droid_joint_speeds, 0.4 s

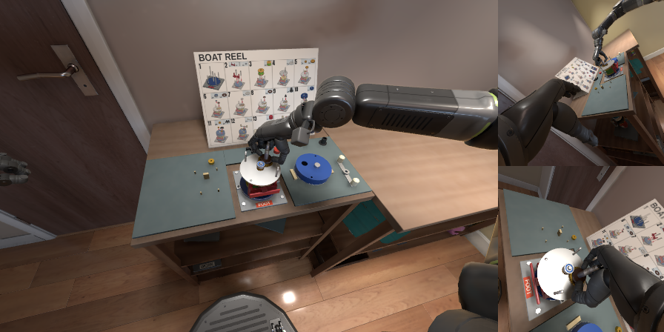R joints 122 57 -110 117 93 -47 17, 476 -154 97, -3 3 -100, 71 70 0, 15, tips 16 26 106, 17 67 108, 6 45 65, -10 42 58, -21 41 52. L joints 88 100 -71 108 154 -62 -68, 388 345 186, 21 -45 -87, -37 78 -50, 96, tips 15 12 123, 21 -106 124, 4 -106 125, -13 -107 122, -28 -104 102. Torso joints 181. Base. Head -13 40. Camera 157 -18 459, 63 -17 -76, -22 -97 4

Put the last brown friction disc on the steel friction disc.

[0.00, 0.00, 0.00, 0.00, 0.00, 0.00, 0.00, 0.85, 0.001, -0.007, 0.004, -0.003, 0.007, 0.004, 0.000, -0.002, 0.001, 0.000, 0.000, 0.000, 0.000, 0.000, 0.003, 0.00, 0.00, 0.00, 0.00, 0.00, 0.00, 0.00, 0.00, 0.000, 0.000, 0.000, 0.000, 0.000, 0.000, 0.000, 0.000, 0.000, 0.000, 0.000, 0.000, 0.000, 0.000, 0.000, 0.000, 0.000, 0.000, 0.000, 0.00, 0.00]
